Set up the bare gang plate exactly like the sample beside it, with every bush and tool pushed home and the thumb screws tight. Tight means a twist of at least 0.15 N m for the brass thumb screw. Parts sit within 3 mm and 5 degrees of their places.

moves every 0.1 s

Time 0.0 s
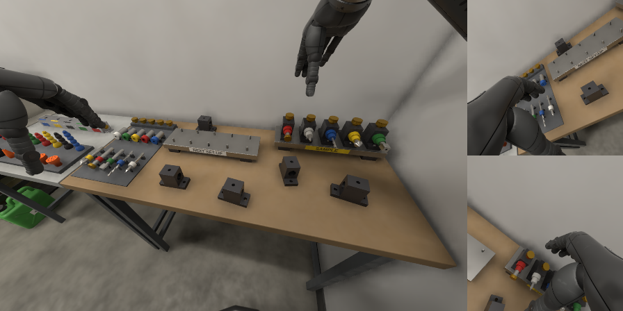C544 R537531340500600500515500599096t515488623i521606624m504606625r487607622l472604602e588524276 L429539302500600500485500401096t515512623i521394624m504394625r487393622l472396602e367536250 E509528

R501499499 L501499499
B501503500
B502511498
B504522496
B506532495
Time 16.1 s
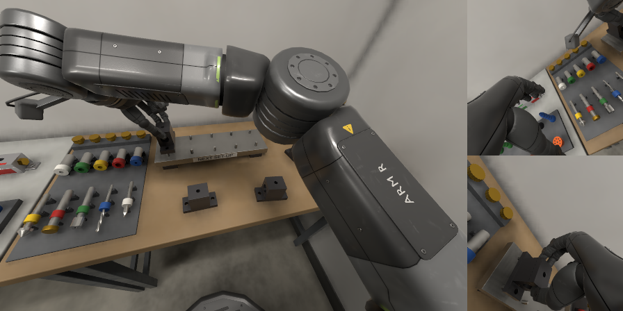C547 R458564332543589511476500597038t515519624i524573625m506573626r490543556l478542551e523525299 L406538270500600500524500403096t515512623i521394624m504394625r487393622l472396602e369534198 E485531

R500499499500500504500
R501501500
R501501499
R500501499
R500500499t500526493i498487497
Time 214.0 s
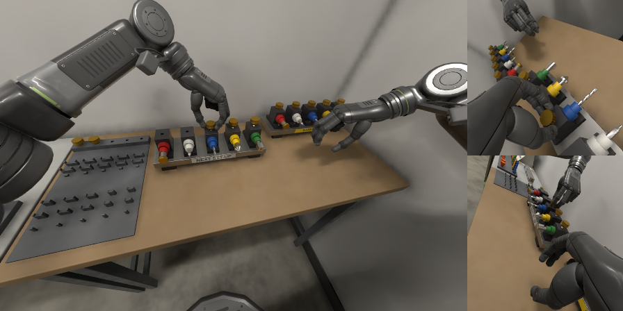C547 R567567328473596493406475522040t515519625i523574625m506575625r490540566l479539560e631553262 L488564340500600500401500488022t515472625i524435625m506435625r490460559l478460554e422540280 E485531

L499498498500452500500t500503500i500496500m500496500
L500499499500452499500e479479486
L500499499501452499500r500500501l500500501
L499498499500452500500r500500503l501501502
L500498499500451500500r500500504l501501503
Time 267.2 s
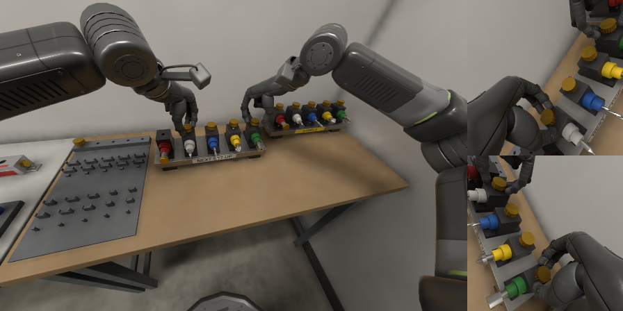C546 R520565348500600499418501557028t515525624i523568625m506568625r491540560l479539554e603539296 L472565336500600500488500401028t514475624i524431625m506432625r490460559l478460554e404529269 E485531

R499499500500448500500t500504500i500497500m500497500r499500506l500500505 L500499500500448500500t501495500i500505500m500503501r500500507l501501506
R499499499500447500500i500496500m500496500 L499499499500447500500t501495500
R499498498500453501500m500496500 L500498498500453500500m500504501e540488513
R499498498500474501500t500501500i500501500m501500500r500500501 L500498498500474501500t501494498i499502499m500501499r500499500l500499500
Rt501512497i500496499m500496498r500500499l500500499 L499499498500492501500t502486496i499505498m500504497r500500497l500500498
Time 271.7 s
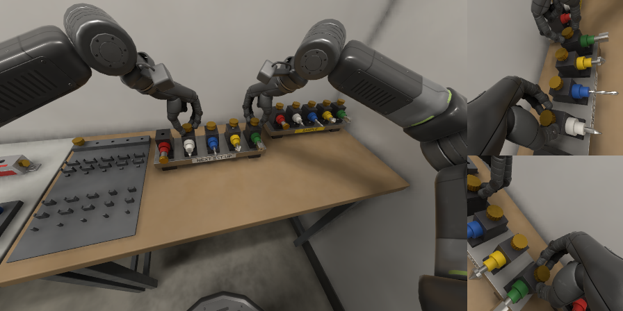C546 R520565348500600500438500579025t510527623i525565625m506567625r491540560l479539554e603538296 L472565336500600501442500419024t519472624i524432625m505434624r490460560l479461554e400538268 E485531

Rt504498501 L499499499500497500500m500501500
R498499499500499500500t503500500i499502500r500500502l500500504 Lt499502501m500500501r500500502l500500502
R499498498t502506501i500496501m500495501r499501504 Lt496497501i500505500m501503501r500500506l500500506
Rt502505500i500496500m500491500 Lt496492501m501503501
Ri500495500m500496500 Lt497496500i500505500m501504500
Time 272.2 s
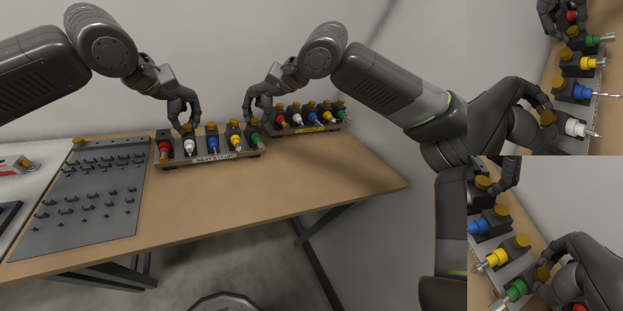C546 R520565348500600500435500576023t514527625i524565626m506565626r490540565l478539559e603538295 L473565336500600500444500417021t516471624i524435625m506435625r490460565l479461559e400538268 E485531

Rt501499500i500494500m500495500r500500501 Lt499501500i500505500m500505500
Rt502517496i499492498m500493497r500500499l501500499 Lt500491498i499504499m500504499
Rt504533487i497485494m499485493r500500497l501500497 Lt502473490i498511496m499511495r500500497l500500498
Rt505541480i497482492m499482490 Lt505458480i497518492m499517491l501500497
Rt504533486i498485494m499486493r500500497 Lt505457478i497520492m499519490
R499498499500505500500t503529488i498486495m500488494r500500497l501500498 L499499499500505500500t505459479r500500497l501499497
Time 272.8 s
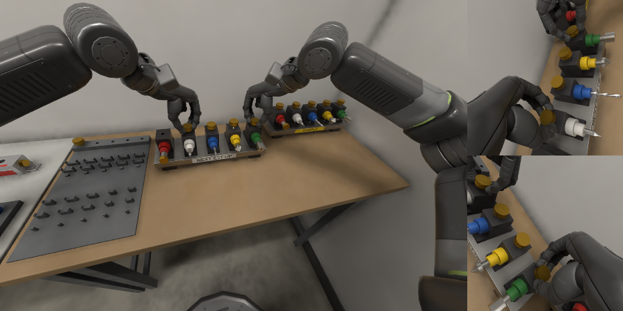C546 R520565348500600500435500576017t515530624i524562625m506562625r490540563l479539557e603539295 L472565336500600500444500417016t515469624i524437625m506437625r490460564l479461558e400538268 E485531

R498498499500514500500t503532486i497484494m500486493l501500498 L499499499500513500500t505460480
R498498499500520500500t503533485m500485493r500500497l500500498e496491501 L499499499500518500500t504462481i497519492m500517491r500500497l500500498
R499498499500522500500t505535484i497483493m499484492r500501497l500500498 L500499499500521500500t503465483i497518493m500516492r500500497l500500498
R499498499500522500500t507533485i497485494m499484492l500500498 L500499498500521500500t500467485i497517493m500514493l500500498
R500498500501523500500t509531487i497487495m499484493r500501497l500501498 L501499498500521500500t497469487i497517494m499512495r500499497l500499498e507505505
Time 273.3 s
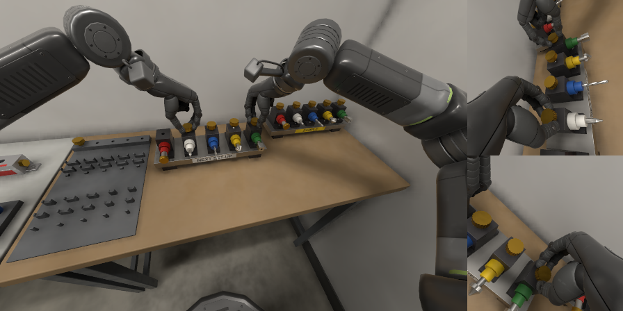C546 R520565348500600499460500592016t510531624i525560625m506563625r490540559l479540554e601535296 L472565337500600500423500436015t521468624i524436625m506439624r491460560l479460554e401542270 E485531

R500498500501523499500i497488496m499485493l500501498 L501499497500522500500t495471488l500499498
R500498499500523499500t512529488i497489496m499485493r500501498 L501499497500522500500m500511495l500499498
R500498499500523500500t513528489i497490496l500501499 L501499498500522500500t493472488r499499499
R501498499500523500500t515526490m500486493r500502499l500501499 L501499498500522500500t491473489r499499499l500499499
R501498499500523500500i497491496 L501499497500517500500t494486496i499509498m501505498
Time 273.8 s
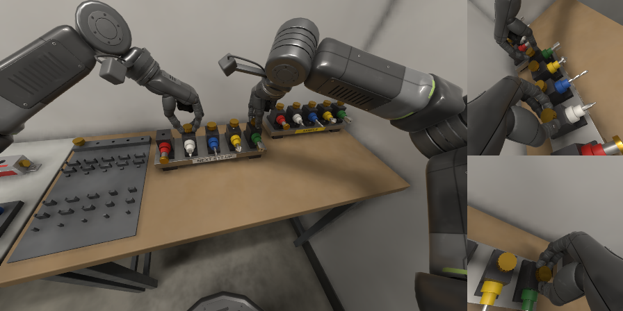C546 R520565348499600500505500600015t507531623i524560624m507564625r490542556l478541551e594531299 L472565337500600501404500473014t524467624i524435625m504440624r490458557l478459551e407544274 E485531

R501498499500523499500t516525491e480490507 Lt499500500i499500500m500499500r501501500l500500501
R501498499500518499500t509513497i498495499m499492498 Lt499501500i500499500r501501501
R501498499500509500500t501500500i500500501m500499500r500499500 L501498496t498502500i500499500m500498500
Rt501499500i500501500m499500500 L501498497499500500500t498502500i500499500m500498500
R499498498500500500500t500499500i500500499m500502500 Lt499502500i500497500m500498500
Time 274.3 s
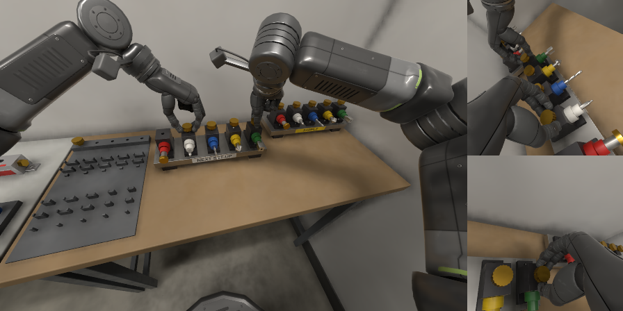C547 R520564348499600501529500596019t507529623i525562626m507564625r490542556l478541551e589528301 L473564336500600500402500480020t523470624i524433626m504437625r491459558l478459552e408544275 E485531

Rt500499500i500501499m500503500 Lt496508500i500494500m501492500r500501502l501501502
R499498499t500498500i500501500m500503500 Lt493509500i500496500r500502503l501502503
R499498499500499500500t504492500i500507500m500507500r500499502l501498502 Lt493506500i500499499m502495500r499501506l500501502
Rt506493501i499508500m500505500r500499506l501498505 Ll501502503
Rt506496501i499506500r500499505l500499504 Li500501500l500502503
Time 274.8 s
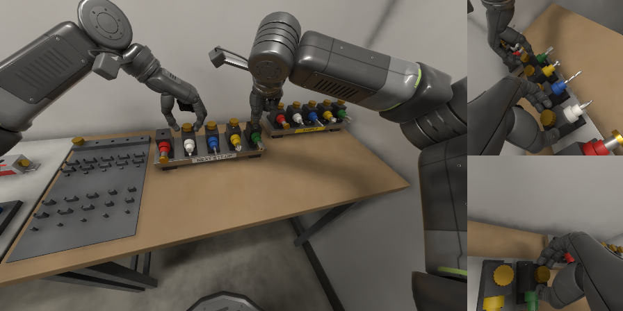C547 R520564348500600500528500596031t510523624i525568625m507571625r491541558l479540553e588528301 L473564336500600500402500480033t516478624i524429625m506429625r490461563l479460555e409544275 E485531

Rt504499501m499500500l500499503 Lt499499500r500500502
R499493498t503501500r499501504l500500502 L499493498r500500502l500500502
R497482497 L498483498
R493477497500496500500t501499500i500502500m500501500l500500502 L488479499501496500500t500501500i500498500m500498500r500499501e496487496
R490483496500490500500r500500502 L471485499501489500500r500499501l500499501e482491488
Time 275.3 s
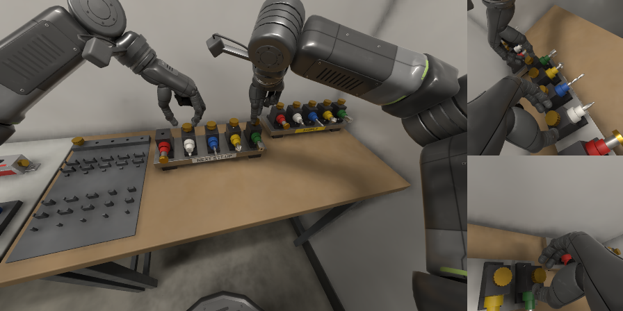C547 R519559347500600500526500597033t514523624i524571625m506571625r490542564l478539557e587526301 L471559336500600500403500478033t515477624i524429626m506429625r490460566l479462558e408541274 E485531

R489490496500485500500l500500502 L459493499500484500500e474497483
R492495497500482500500m500501500r500499501l501500502 L457497500500483500500
R496499498500481500500r500499501 L458499500500482500500
R497499498500481500500 L459499499500482500500
R497498498500481500500 L459498499500482500500
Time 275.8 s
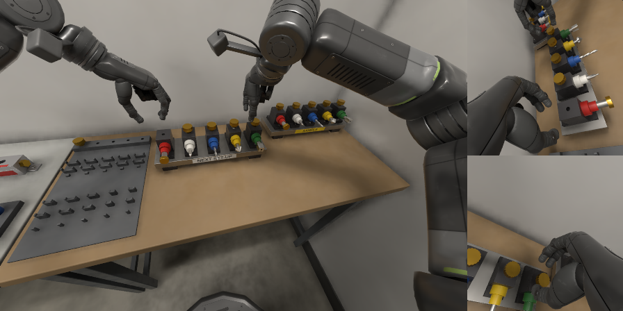C546 R515557347500600500493500600036t514522624i524573625m506572625r490540566l479539559e591528300 L448558337500600500415500448036t515478624i524427626m506427625r490460566l479461559e394541264 E485531

R496499497500481500500 L458498499500482500500
R496499498500481500500 L458499500500482500500e482498481
R496499498500481501500e507505498 L459499500500482501500
R497499498500481501500 L459498499500481501500
R497498498501481500500 L459498499500481500500
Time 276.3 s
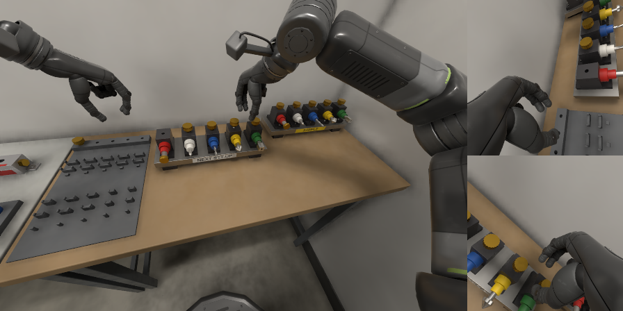C547 R513556346500600500458500591036t514522624i524573625m506572625r490540566l479539560e595531299 L426558337500600500438500422036t515478624i524427626m506427625r490460566l479461559e384541253 E485531

R496499498500481500500 L459499500500482500500
R497499498500481500500 L459499500500482500500
R497499498500482501500 L459499500500482501500e492497487
R497499497500482501500 L460499499500482501500e493496488
R497499497500481500500 L461503499500483500500e494500490
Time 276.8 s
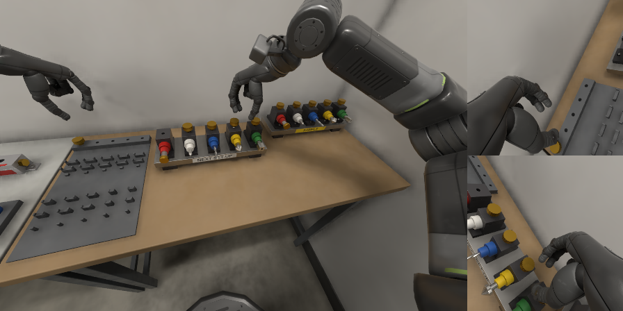C547 R511556345500600500429500571036t514522624i524573625m506572625r490540566l479539560e596534299 L403558337500600500468500405036t515478624i524427626m506427625r490460566l479461559e379540245 E485531

R497499498500481500500 L464511500501484500500e493505489
R496499498500481500500 L472521500501488501500
R496500499500481500500 L483530499500493501500
R497499499500481500500 L492531499500497500500
R497499498500481500500 L497527499
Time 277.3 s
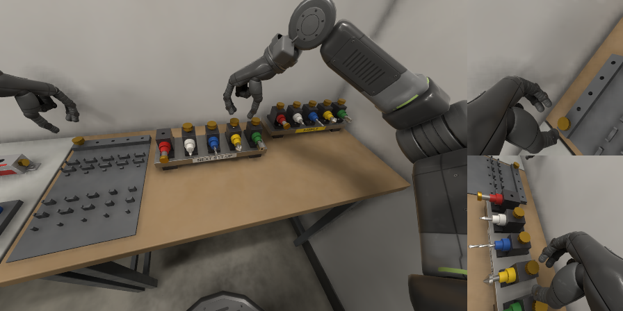C547 R509556345500600500409500541036t514522624i524573625m506572625r490540566l479539560e594538301 L390570338500600500486500401036t515478624i524427626m506427625r490460566l479461559e375545240 E485531

R497499497500481500500 L500517499
R497498497500481501500e490502505 L501507499
R497499498500481501500
R497499498500481500500
R497500498500482500500
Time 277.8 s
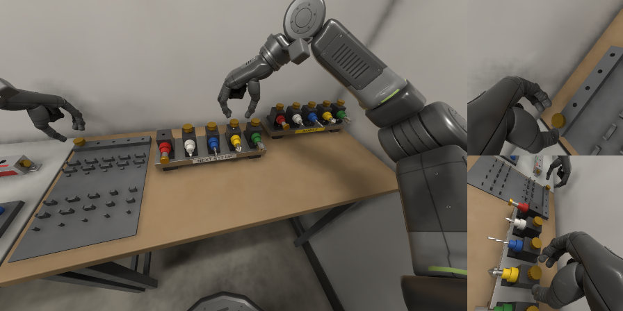C546 R506557344500600500400500506036t514522624i524573625m506572625r490540566l479539560e588540305 L390576338500600500486500401036t515478624i524427626m506427625r490460566l479461559e374548240 E485531

R497499498500482500500
R497499498500483500500
R498499498500487500500
R499499499500492500500
hold
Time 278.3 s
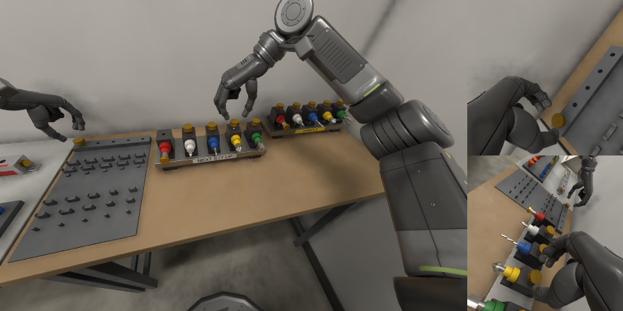C546 R505557344500600500402500480036t514522624i524573625m506572625r490540566l479539560e582541307 L390576338500600500486500401036t515478624i524427626m506427625r490460566l479461559e374548239 E485531

R501499499
hold
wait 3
R502499500 L502499500
hold
R502499499
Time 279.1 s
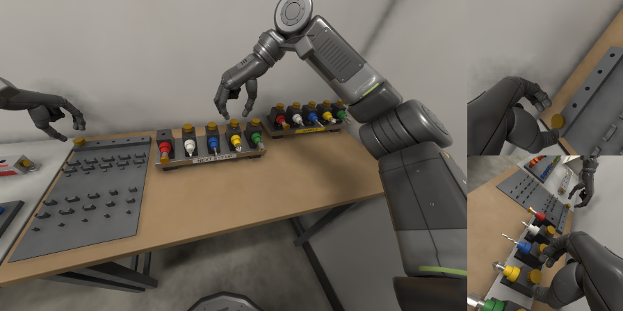C546 R505557344500600500402500479036t514522624i524573625m506572625r490540566l479539560e582541307 L390576338500600500486500401036t515478624i524427626m506427625r490460566l479461559e375548240 E485531

hold
hold
R500506500 L502506498
R499514501 L503514498
R499517501e501506501 L502517499
R500514500 L501515499
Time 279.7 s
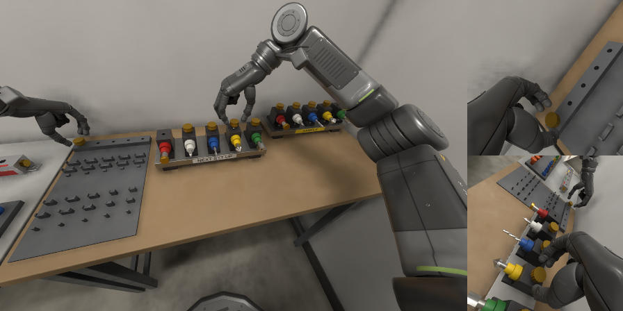C546 R505562344500600500402500479036t514522624i524573625m506572625r490540566l479539560e582543307 L391581338500600500486500401036t515478624i524427626m506427625r490460566l479461559e374550239 E485531

R501507499 L501508499
L501502499
R501499499
Rt501503500i500498500m500497500 Lt500497500i500504500m500502500
Rt501505500i500493500m500495500 Lt500495500i500506500m500508500
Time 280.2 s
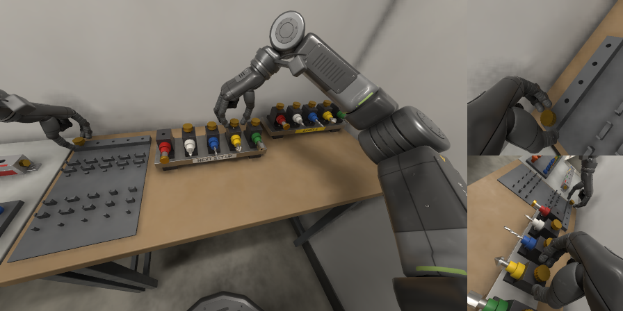C546 R505564344500600500402500479034t515523624i524572625m506571625r490540566l479539560e583544307 L391583338500600500486500401033t515477624i524429626m506428625r490460566l479461559e374551238 E485531

Ri500491500m500495500 Li500506500m500509500
Rt500505500i500496500m500495500 Lt500496500i500506500m500505500
Rt500504500i500496500m500495500 Lt500496500i500505500m500503500
Rt500501500i499500500m500499500 Lt500496500m500502500
Rt501510497i499494499m500495498r500500499l500500499 Lt500495499i500504499m500503499
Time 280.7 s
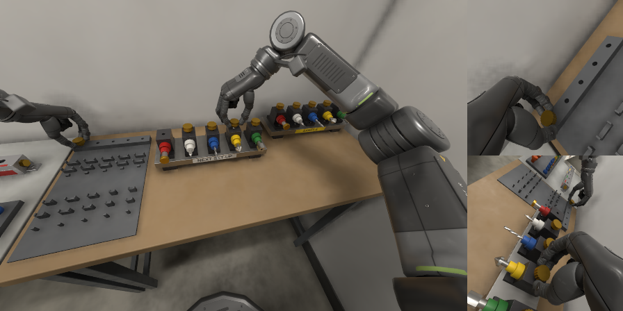C546 R505564344500600500402500479022t515528624i524565625m506565625r490540566l479539560e583544307 L391583338500600500486500401021t515472625i524436626m506436625r490460566l479461559e374551238 E485531

Rt502520493i498490497m500491496r500500497l500500497 Lt501482494i499510496m500509496r500500497l500500498
Rt501516495i499492498m500493497l501500497 Lt502473490i498514495m499513495l501500497
Ri499492498r500500497 Lt502478492i498511496m499510496r500500497
Rr500500497l501501498 Lt503480493m499510496r500500497l501499498
Rt501513496l500500498 Lt503482494m500509496r500500497l501499498
